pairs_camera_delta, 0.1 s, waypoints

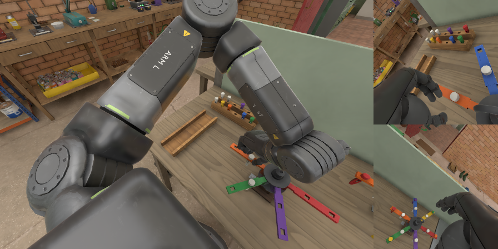R 494 37 60, 2 66 75, 71 -54 45, 96, tips 15 -12 123, 21 106 124, 4 106 125, -13 107 122, -28 104 102. L 206 98 476, 0 64 77, 15 76 -64, 26, tips 15 -26 124, 24 -67 125, 6 -68 126, -10 -40 61, -22 -41 55. Base. Head 45 48. Camera 588, -2 -66 -75

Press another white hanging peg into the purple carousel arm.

R: position x=+1 y=+0 z=+0 rotation rx=+0.0 ry=-0.2 rz=+0.1 | L: position x=+5 y=-62 z=+53 rotation rx=+0.3 ry=+2.1 rz=+2.5 grip=-1 thumb thumb_x=+0 thumb_y=-1 thumb_z=+0 index index_x=+0 index_y=+0 index_z=+0 middle middle_x=+1 middle_y=+0 middle_z=-1 ring ring_x=+0 ring_y=+0 ring_z=+3 little little_x=+1 little_y=+2 little_z=+4 | base forward=+0 left=+0 turn_left=+0.0 | head pan=-1.0 tilt=-0.2
